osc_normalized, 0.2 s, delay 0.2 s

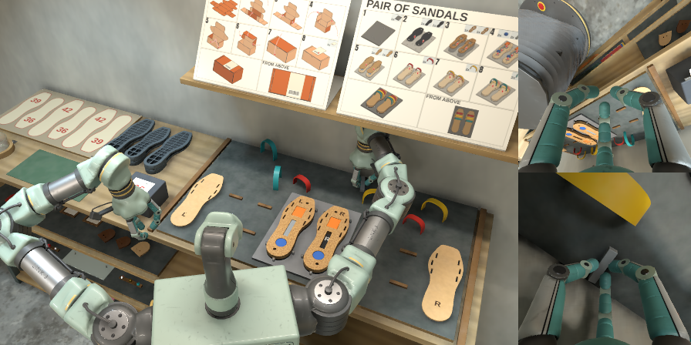R 605 -485 29, 4 -3 -100, 32 95 -1, 15, tips 0 -19 146, 12 8 146, -11 7 145. L 371 189 161, 6 -17 -98, 67 74 -9, 20, tips 0 18 147, 16 -9 147, -15 -9 147. Base. Camera -508 -20 1076, 75 -8 -65, -13 -99 -2

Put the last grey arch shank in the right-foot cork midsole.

[-0.093, 0.124, 0.056, -0.084, -0.086, -0.021, 1.00, 0.000, 0.000, 0.000, 0.000, 0.000, 0.000, 0.000, 0.000, 0.000, 0.000, 0.000, 0.000, 0.000, 0.000, 0.000, 0.71, 0.000, 0.000, 0.000, 0.000, 0.000, 0.000, 0.000, 0.000, 0.000, 0.000, 0.000, 0.000]
